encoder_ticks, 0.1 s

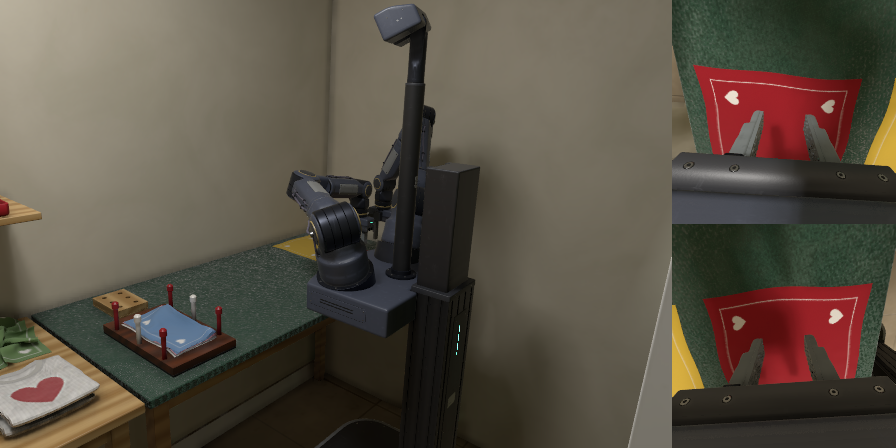R joints 43 25 1 111 -29 33 -107, 329 -457 90, 0 0 -100, -100 2 0, 45. L joints -34 95 59 59 -77 81 0, 332 -296 88, 0 0 -100, 100 -3 0, 45. Torso joints 572. Base. Camera -701 1198 680, 58 -77 -27, -79 -61 4
2536,2337,2061,3312,1715,2424,827,45,1657,3129,2721,2720,1169,2973,2045,45,572,0,0,2048

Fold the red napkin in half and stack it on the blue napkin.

2539,2350,2057,3311,1710,2411,829,45,1656,3138,2716,2715,1166,2966,2044,45,572,0,0,2048
